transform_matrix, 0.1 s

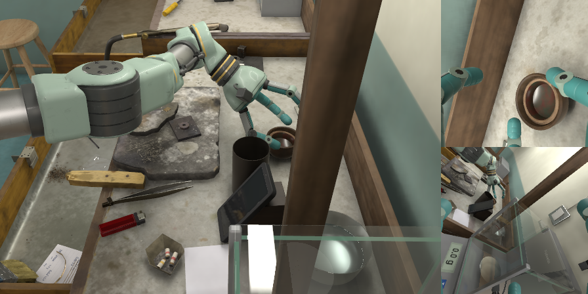R 484 -108 1139, 25 96 -14, 94 -20 29, 142, tips 0 -82 147, 71 41 147, -71 41 147. L 662 559 855, 77 -29 -57, -58 -71 -41, 79, tips 0 48 147, 41 -24 147, -41 -24 147. Camera 539 -103 1370, -1 75 -66, 100 2 0
right matrix: -0.250 0.935 0.250 0.484 0.206 -0.201 0.958 -0.108 0.946 0.291 -0.142 1.139; gripper: 0.142; thumb: 0.000 -0.082 0.147; index: 0.071 0.041 0.147; middle: -0.071 0.041 0.147
left matrix: 0.284 -0.578 0.765 0.662 -0.644 -0.706 -0.294 0.559 0.710 -0.409 -0.573 0.855; gripper: 0.079; thumb: 0.000 0.048 0.147; index: 0.041 -0.024 0.147; middle: -0.041 -0.024 0.147

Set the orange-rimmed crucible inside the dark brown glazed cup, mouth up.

right matrix: -0.251 0.935 0.250 0.484 0.205 -0.201 0.958 -0.109 0.946 0.292 -0.141 1.139
left matrix: 0.284 -0.578 0.765 0.651 -0.644 -0.706 -0.294 0.563 0.710 -0.410 -0.573 0.883; gripper: 0.099; thumb: 0.000 0.059 0.147; index: 0.051 -0.029 0.147; middle: -0.051 -0.029 0.147
